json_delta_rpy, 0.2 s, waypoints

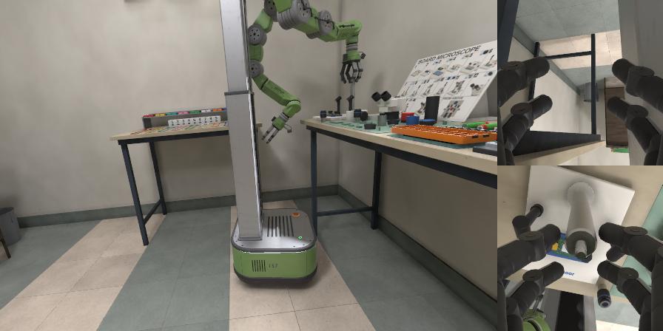R 475 210 1026, 0 0 -100, 45 -89 0, 30, tips 18 -23 146, 18 23 146, -18 23 147, -18 -23 146. L -11 205 731, -67 7 -74, -11 -99 0, 50, tips 18 33 147, 18 -33 147, -18 -33 147, -18 33 147. Base. Camera 47 -1208 943, -13 96 -26, 99 11 -8

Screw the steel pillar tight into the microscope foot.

{"right": {"position": {"x": 5.4, "y": -6.4, "z": 0.2}, "rotation": {"roll": 0.0, "pitch": 0.1, "yaw": 29.0}, "thumb": {"thumb_x": 0.0, "thumb_y": -0.4, "thumb_z": -0.2}, "index": {"index_x": 0.0, "index_y": 0.5, "index_z": -0.1}, "middle": {"middle_x": 0.0, "middle_y": 0.1, "middle_z": -0.1}, "ring": {"ring_x": 0.0, "ring_y": 0.7, "ring_z": -0.1}}, "left": {"position": {"x": 0.0, "y": 0.1, "z": 0.0}, "grip": 0.40, "thumb": {"thumb_x": 0.0, "thumb_y": -0.1, "thumb_z": 0.0}, "index": {"index_x": 0.0, "index_y": -0.3, "index_z": 0.1}, "middle": {"middle_x": 0.0, "middle_y": -0.3, "middle_z": 0.1}, "ring": {"ring_x": 0.0, "ring_y": 0.3, "ring_z": 0.1}}}
